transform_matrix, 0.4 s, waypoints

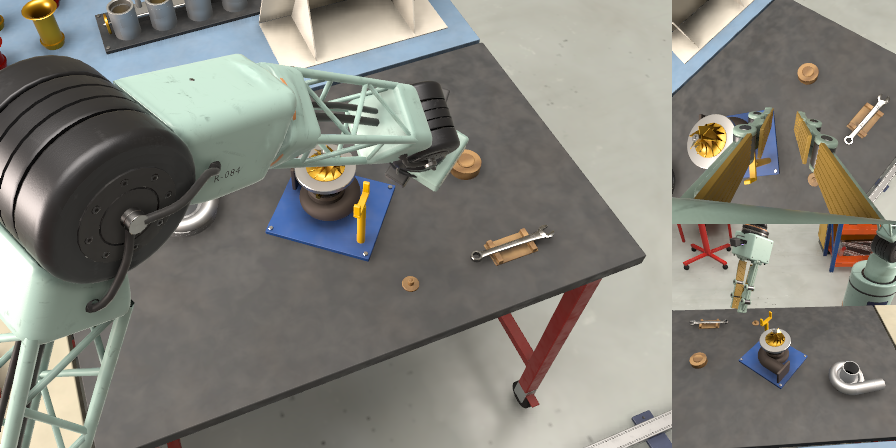R 489 -756 206, 45 -28 -85, -78 -58 -22, 37. Base. Camera -173 -367 1123, 54 -19 -82, -36 -93 -2
matrix: 0.430 -0.783 0.449 0.489 -0.764 -0.581 -0.280 -0.756 0.481 -0.223 -0.848 0.206; gripper: 0.037
base: 0.000 0.000 0.000

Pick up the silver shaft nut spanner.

matrix: 0.165 -0.933 0.319 0.433 -0.770 -0.324 -0.550 -0.816 0.616 -0.155 -0.772 0.173; gripper: 0.042
